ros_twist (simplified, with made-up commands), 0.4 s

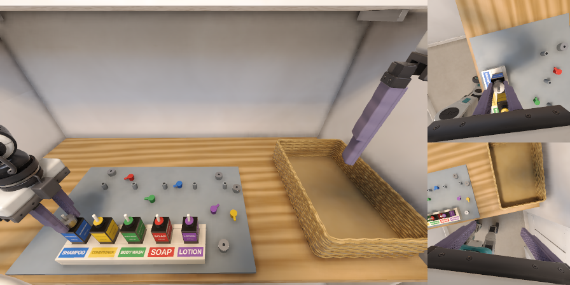R 405 -173 392, 0 0 -100, 0 -100 0, 128. L 230 466 135, 0 0 -100, 96 27 0, 30. Base. Head 20 37. Camera 152 30 562, 75 27 -60, 34 -94 0

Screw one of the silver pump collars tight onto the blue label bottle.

right_twist: {linear: {x: 0.000, y: 0.000, z: 0.000}, angular: {x: 0.00, y: 0.00, z: 0.00}}
right_gripper: {position: 0.128}
left_twist: {linear: {x: 0.001, y: 0.001, z: -0.001}, angular: {x: 0.00, y: 0.00, z: -2.02}}
left_gripper: {position: 0.021}
cmd_vel: {linear: {x: 0.000, y: 0.000}, angular: {z: 0.000}}
head: {pan: 0.00, tilt: 0.00}
